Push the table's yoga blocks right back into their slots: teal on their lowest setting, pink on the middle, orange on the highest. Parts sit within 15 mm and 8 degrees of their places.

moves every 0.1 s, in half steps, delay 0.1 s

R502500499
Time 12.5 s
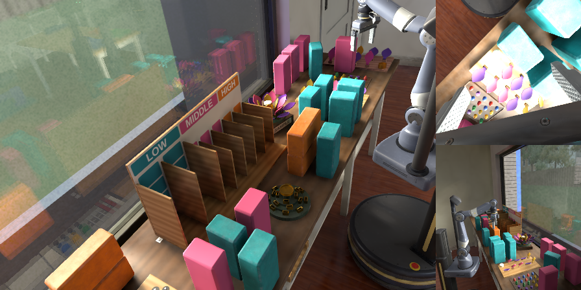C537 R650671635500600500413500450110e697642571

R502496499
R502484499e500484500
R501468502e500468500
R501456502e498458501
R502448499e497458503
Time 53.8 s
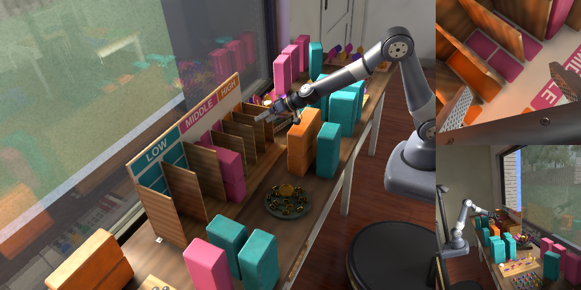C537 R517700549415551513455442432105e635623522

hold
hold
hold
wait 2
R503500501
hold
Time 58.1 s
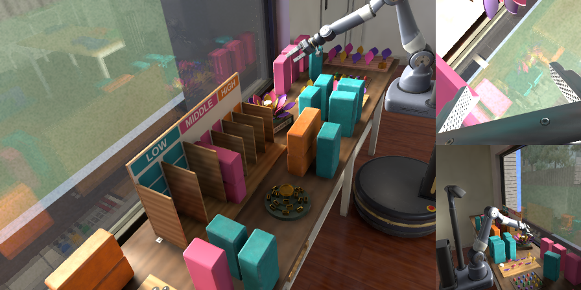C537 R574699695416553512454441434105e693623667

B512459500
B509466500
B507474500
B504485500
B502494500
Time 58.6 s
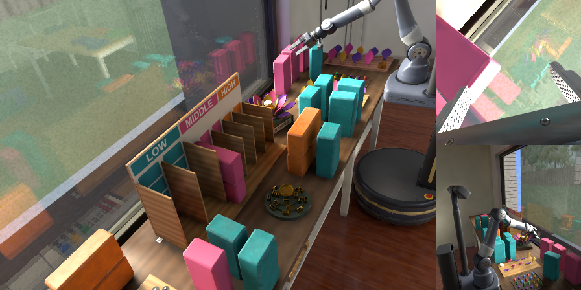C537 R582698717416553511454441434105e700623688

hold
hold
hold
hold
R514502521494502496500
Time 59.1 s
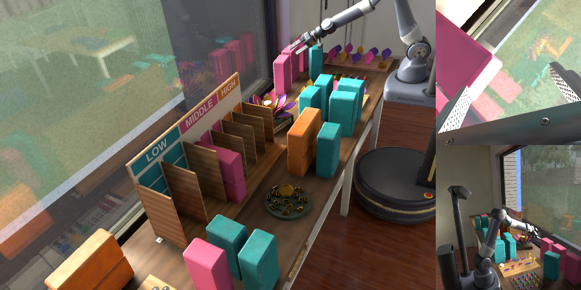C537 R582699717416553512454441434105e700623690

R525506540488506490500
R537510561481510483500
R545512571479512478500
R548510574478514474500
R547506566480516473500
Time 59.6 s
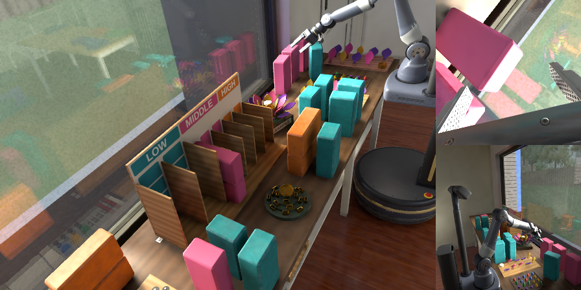C537 R590701732426566509440440447105e702623696

R546504562483520470500
R546502558485520469500
R547500553485520471500
R546500549486520473500
R545500548488522472500
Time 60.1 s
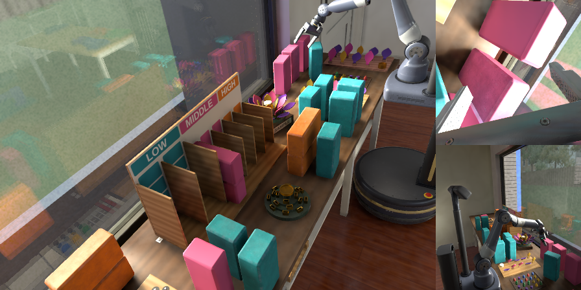C537 R601702747446584508419451466105e701625701

R546502545487522471500
R545502541488522472500
R547502540490522472500
R548502538490522472500
R548504538490522472500
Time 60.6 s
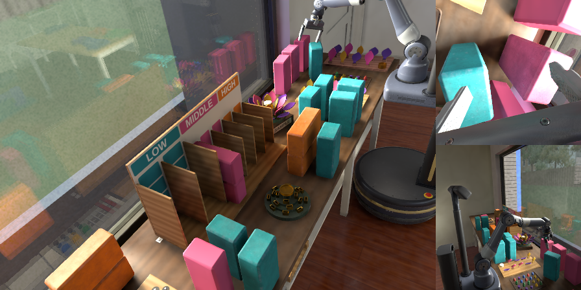C537 R613703759472596507404473490105e698629708

R547504536490522472500
R548504533490522474500
R536502523492516479500
R524500515495510487500
R513500506497506492500
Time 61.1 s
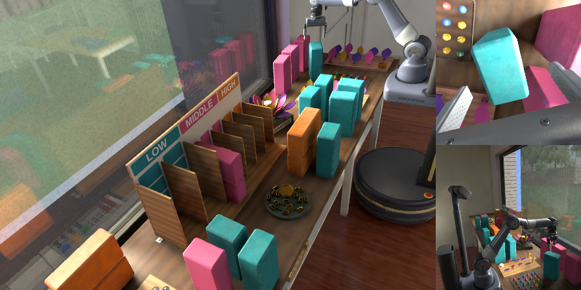C537 R626704768498600500401498511105e693637716

hold
R504498499
hold
R502498499
hold
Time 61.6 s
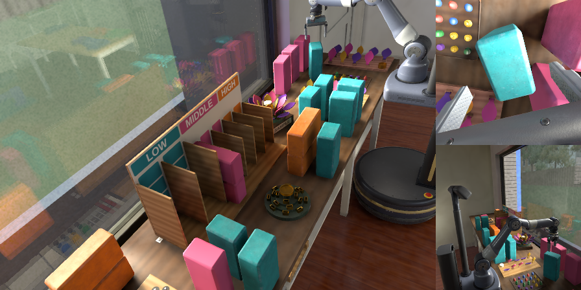C537 R627704769500600499401500513105e692637717

R502510499
R505526502
R508544504
R508556505503498501500
R506560506
R506554504500500500500
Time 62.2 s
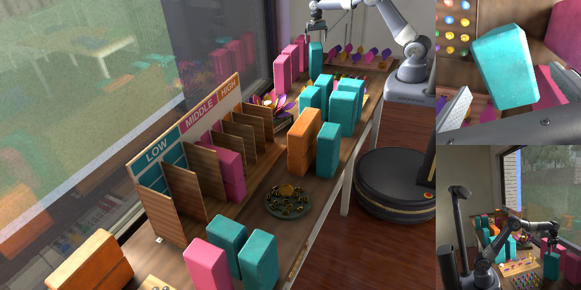C537 R628715770500600500401500512105e691639718

R504544501500500500494
R502528499
R502514499
hold
hold
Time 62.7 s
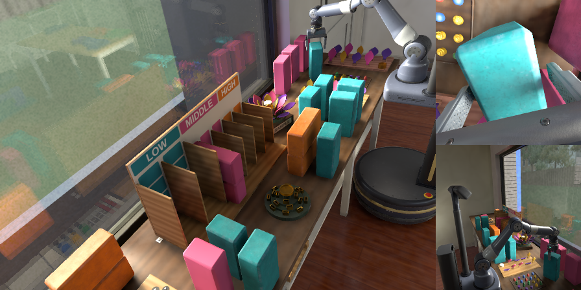C537 R628724771500600500401500512099e690640719

R502498499500500500460
R502498499500500500460
R502498499500500500462
hold
hold
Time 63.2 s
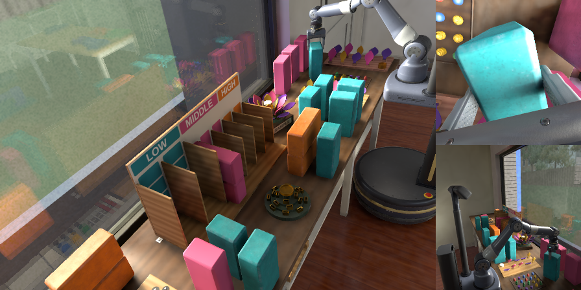C537 R628724771500600500401500512072e690641720

hold
R504496499
R504480499
R502456499501500502500
R501426496502502506497
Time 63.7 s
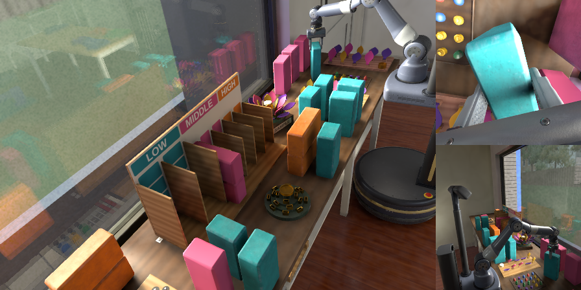C537 R628723771500600500401500512055e690640719

R498402490501502508500
R494396472501502515500
R491402457501502521500
R488414436499502526500
R486424422497500527500
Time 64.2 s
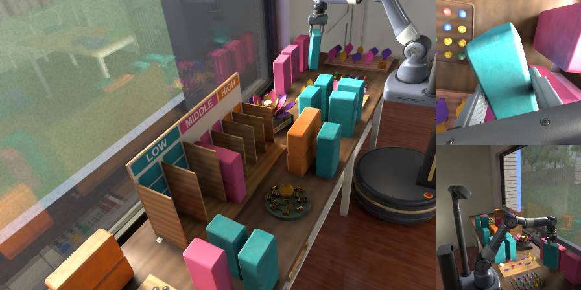C537 R626696763486599501402486514054e701628709

R485434412495500527500
R485440407493500528500
R485444401491500529500
R485450401493498528500
R485454401494498530500
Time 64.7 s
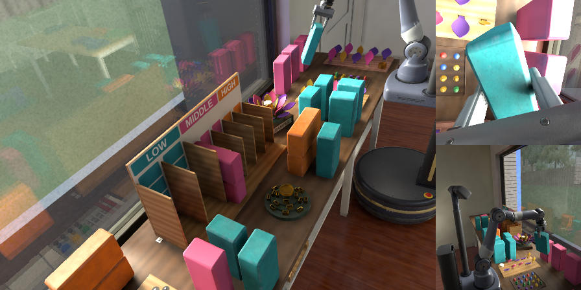C537 R621680738461592496409462515054e716617693

R486452397492500531500
R488454396489500529500
R488458396490498531500
R490460395492498531500
R492462403493498528500
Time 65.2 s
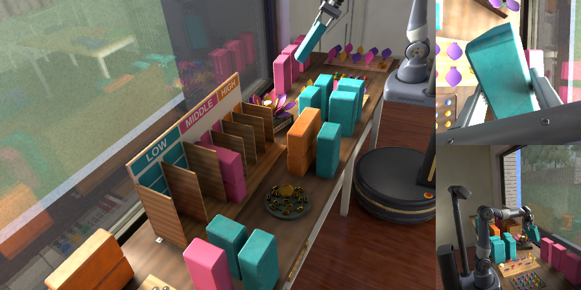C537 R617669712438578489422440518054e730614683

R494472426494498524500
R497482452495498517500
R498490477
hold
R501498502498500501500
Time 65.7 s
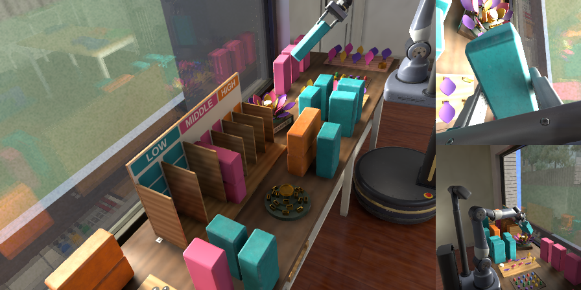C537 R616662694425565485433428520054e739613678

hold
hold
hold
R501498502501500502500 B499505500
B496513500
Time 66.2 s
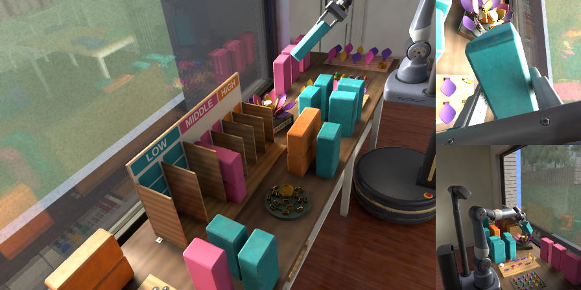C537 R616662694425565485434428521054e739613677

B493523500
B491531500
R501498496 B489540500
B486547500
B485552500
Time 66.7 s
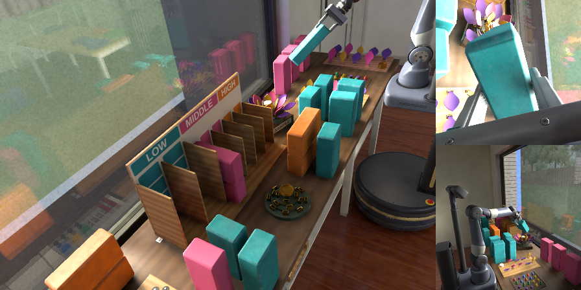C537 R610662675425565485434428521054e733613658

B484557499
B482561499
B481564500
B481565500
B481566500
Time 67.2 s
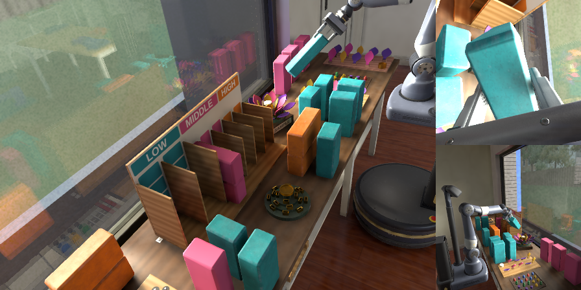C537 R600662645425565485434428521054e725613632

B482563500
B483559500
B484555499
B485550499
B487545500
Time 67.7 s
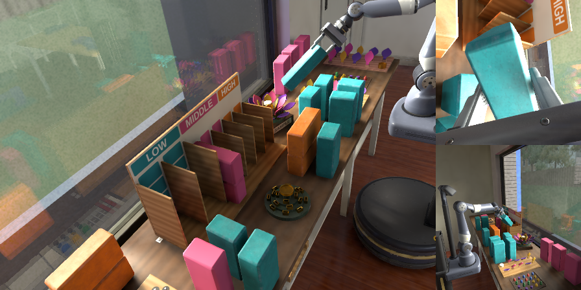C537 R590662613425565485434428521054e714613599

B490536500
B492528500
B494520500
B497511500
B499504500
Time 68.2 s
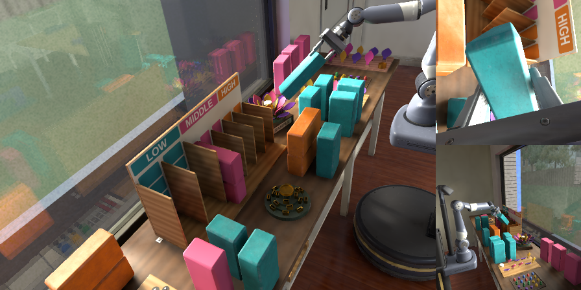C537 R585662596425565485434428521054e708613580

B499506500
B499514500
B498523500
B497530500
B496536499
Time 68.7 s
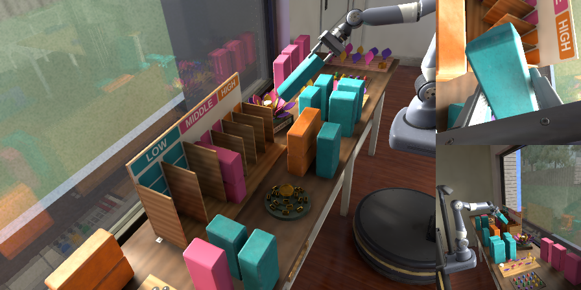C537 R581662590425565485434428521054e705613574

B496542499
B495549500
B495554500
B494558499
B494562499
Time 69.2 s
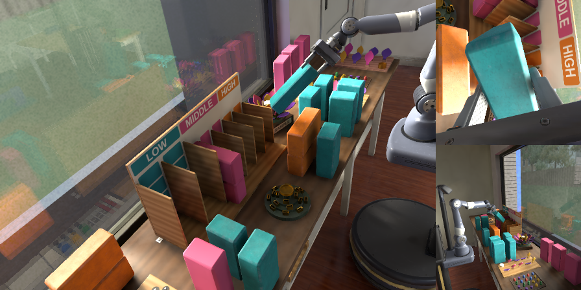C537 R569662567425565485434428521054e693613552

B494567499
B494568499
B493569499
B493569500
B493570500
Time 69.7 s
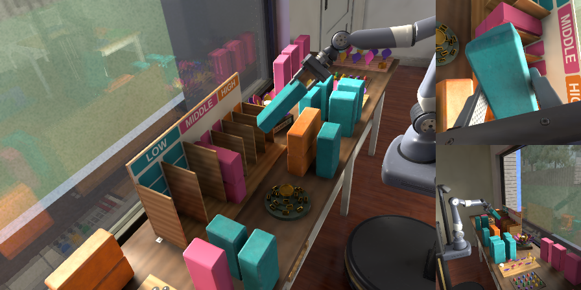C537 R549662531425565486434428521054e672613514

B493569499
B493568499
B494564499
B494561499
B495557500
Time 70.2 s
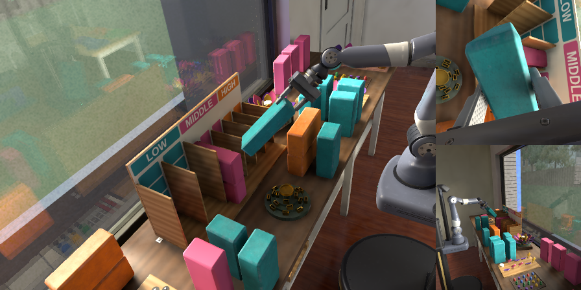C537 R533662502425565486434428521054e658613487

B495553500
B495546500
B496540499
B497534499
B498527500
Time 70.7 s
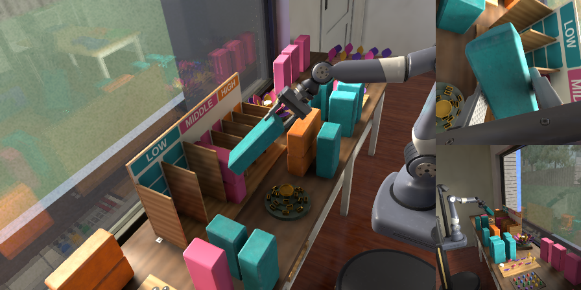C537 R519662478425565486434428521054e643613460

B498520500
B498512500
hold
hold
hold
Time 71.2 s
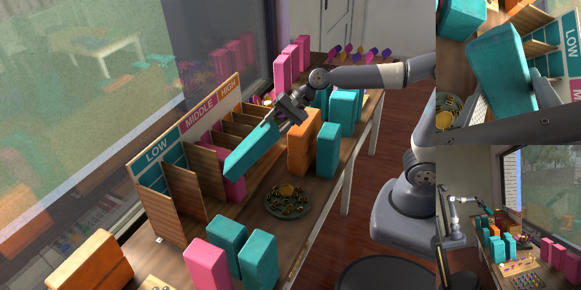C537 R517662473425565486434428521054e640613455

hold
hold
hold
hold
R496520495501502504500
R489544487503506508500
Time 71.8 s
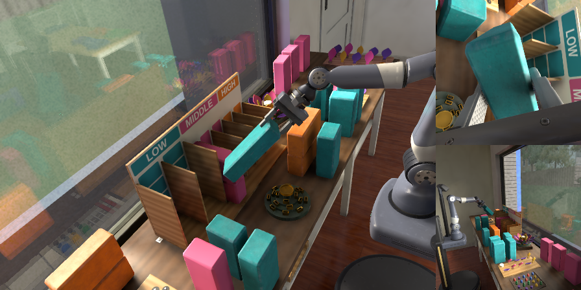C537 R517663473425564486434428522054e640613455

R484568478505508509500
R479586471507510512500
R479596467507512514500
R483596464507514514500
R484594463509514514500
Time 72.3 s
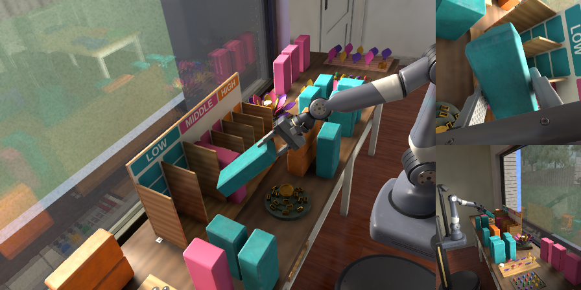C537 R511682466418558496443421523054e635613456

R487594464510516511500
R488592462510518511500
R488590460511518513500
R490590461514520514500
R491590465516522513500
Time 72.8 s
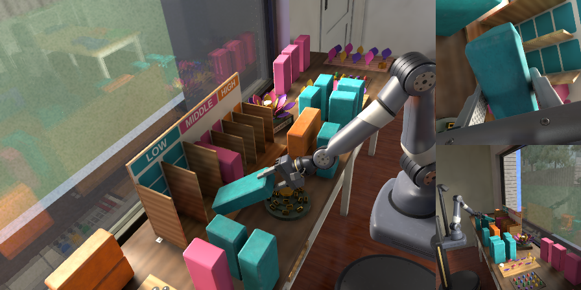C537 R507711455413546517458412523054e607620450

R498592477516526515500
R507590489516528515500
R514588497518528515500
R517582505518526515500
R515566507513520512500
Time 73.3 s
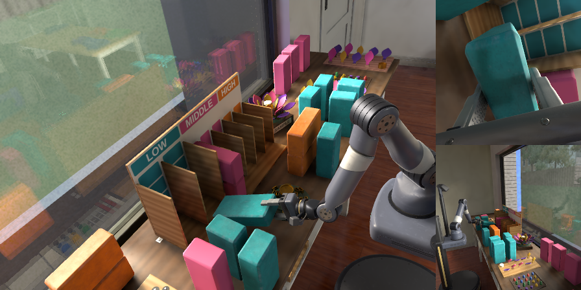C537 R508737450416529546475404516054e579642431

R513542506509514507500
R508518504
R504504501501502502500
hold
hold
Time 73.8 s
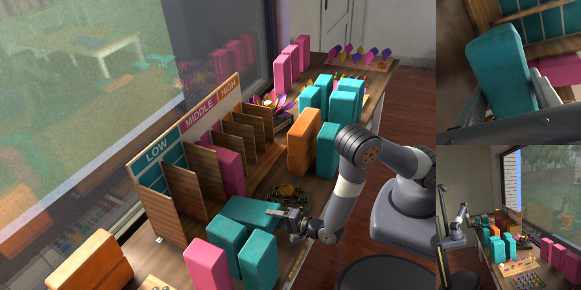C537 R510745451419523554481403513054e574650426

hold
hold
R501498502
R499498503
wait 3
R494500506
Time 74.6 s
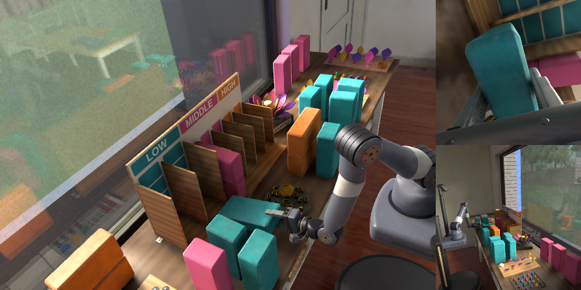C537 R509745451419523554481403513054e574650426

R485504512
R477508519
R471510521
R470508522
R470506524
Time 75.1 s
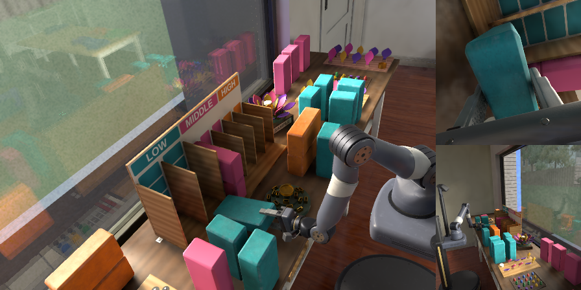C537 R502748455419523554481403513054e570653431

R472504523
R471502521
R470502522
R467502525
R455504533
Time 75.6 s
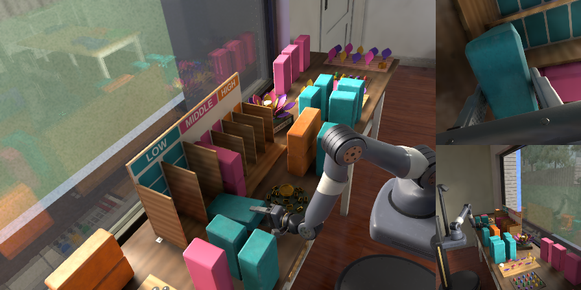C537 R493749461419523554481403513054e566656436

R441504543
R434504547
R435504545
R436504547
R438504546
